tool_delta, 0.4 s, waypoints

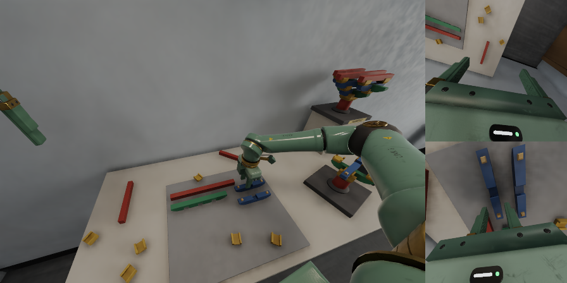R 146 528 388, 0 100 0, 28 0 -96, 36. L -389 160 193, 0 100 0, -92 0 -39, 110. Base. Head -23 38. Camera 600, 0 62 79, 100 0 0

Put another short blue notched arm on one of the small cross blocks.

R498498539500500499500 L500500500
